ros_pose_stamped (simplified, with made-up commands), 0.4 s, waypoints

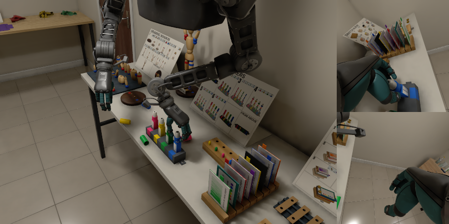R 241 -141 1022, 0 0 -100, 71 70 0, 40, tips 15 19 125, 23 74 125, 6 75 125, -10 40 66. L 83 111 919, -1 0 -100, 29 -96 0, 34, tips 15 -23 124, 24 -71 125, 6 -71 125, -10 -40 66. Base. Camera 683 706 1585, -57 -62 -54, -74 67 1
right_pose: {position: {x: 0.2410, y: -0.1406, z: 1.0224}, orientation: {x: -0.384, y: -0.923, z: 0.001, w: 0.002}}
right_gripper: {position: 0.0404}
right_thumb: {thumb_x: 0.0149, thumb_y: 0.0189, thumb_z: 0.1247}
right_index: {index_x: 0.0233, index_y: 0.0741, index_z: 0.1253}
right_middle: {middle_x: 0.0059, middle_y: 0.0746, middle_z: 0.1255}
right_ring: {ring_x: -0.0098, ring_y: 0.0402, ring_z: 0.0662}
left_pose: {position: {x: 0.0831, y: 0.1106, z: 0.9188}, orientation: {x: -0.989, y: -0.147, z: 0.002, w: 0.002}}
left_gripper: {position: 0.0338}
left_thumb: {thumb_x: 0.0146, thumb_y: -0.0225, thumb_z: 0.1241}
left_index: {index_x: 0.0239, index_y: -0.0715, index_z: 0.1252}
left_middle: {middle_x: 0.0057, middle_y: -0.0712, middle_z: 0.1254}
left_ring: {ring_x: -0.0098, ring_y: -0.0404, ring_z: 0.0659}
base: {forward: 0.0000, left: 0.0000, turn_left: 0.000}

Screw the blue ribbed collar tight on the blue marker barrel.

right_pose: {position: {x: 0.2410, y: -0.1407, z: 1.0224}, orientation: {x: -0.384, y: -0.923, z: 0.001, w: 0.002}}
right_gripper: {position: 0.0406}
right_thumb: {thumb_x: 0.0148, thumb_y: 0.0190, thumb_z: 0.1247}
right_index: {index_x: 0.0233, index_y: 0.0742, index_z: 0.1253}
left_pose: {position: {x: 0.0822, y: 0.1097, z: 0.9165}, orientation: {x: -0.996, y: -0.089, z: -0.001, w: -0.002}}
left_gripper: {position: 0.0244}
left_thumb: {thumb_x: 0.0146, thumb_y: -0.0265, thumb_z: 0.1241}
left_index: {index_x: 0.0239, index_y: -0.0665, index_z: 0.1252}
left_middle: {middle_x: 0.0067, middle_y: -0.0662, middle_z: 0.1254}
left_ring: {ring_x: -0.0098, ring_y: -0.0409, ring_z: 0.0655}
